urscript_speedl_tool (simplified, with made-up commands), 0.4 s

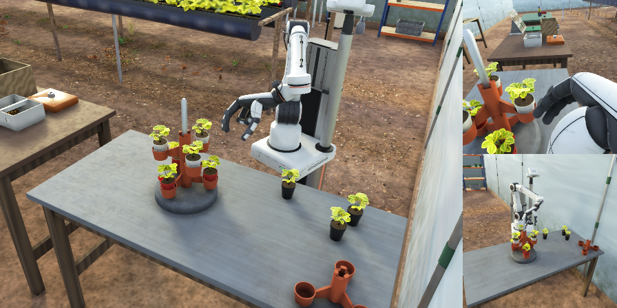R 45 705 1288, -43 78 -44, -73 -2 68, 70, tips 21 21 177, 34 112 178, 9 112 178, -14 57 94, -30 55 85. Base. Camera 967, 2 53 85, 100 -4 0

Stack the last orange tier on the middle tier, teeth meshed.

speedl(in_tool([0.022, -0.227, 0.052, 0.28, 0.05, -0.35]), a=5)
rq_move(124)
set_thumb([0.000, 0.000, 0.000])
set_index([0.000, 0.000, 0.000])
set_middle([0.000, 0.000, 0.000])
set_ring([0.000, 0.000, 0.000])
set_little([0.000, 0.000, 0.000])
set_base([0.000, 0.000, 0.000])
